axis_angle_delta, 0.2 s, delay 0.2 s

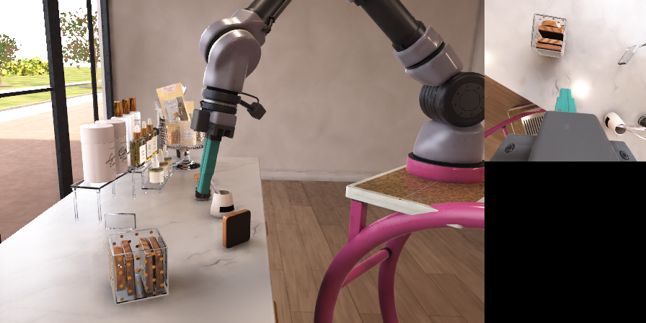R 423 517 142, 6 19 -98, 95 -31 0, 0. Camera -123 953 358, 70 -68 -24, -69 -72 2

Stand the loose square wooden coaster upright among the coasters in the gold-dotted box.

position: 0.2 -8.0 -4.5; rotation: 0.02 -0.01 1.00 16.8; gripper: 3.4
